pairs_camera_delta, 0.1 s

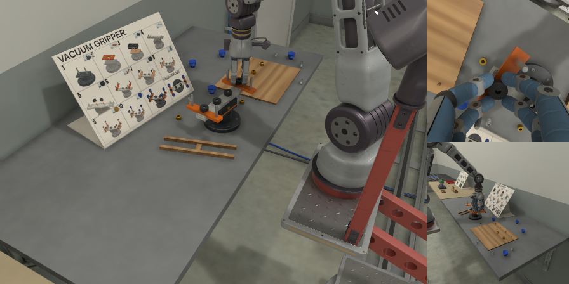R 84 -209 1216, 0 76 65, -3 65 -76, 9, tips 18 -12 146, 18 13 147, -18 12 147, -18 -13 147. Base. Camera 750, 0 -76 -65

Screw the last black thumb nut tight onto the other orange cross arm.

position x=+0 y=+1 z=+1 rotation rx=+0.1 ry=-0.5 rz=-0.6 grip=-1 thumb thumb_x=+0 thumb_y=+0 thumb_z=+0 index index_x=+0 index_y=+0 index_z=+0 middle middle_x=+0 middle_y=-1 middle_z=+0 ring ring_x=+0 ring_y=+0 ring_z=+0 | base forward=+0 left=+0 turn_left=+0.0
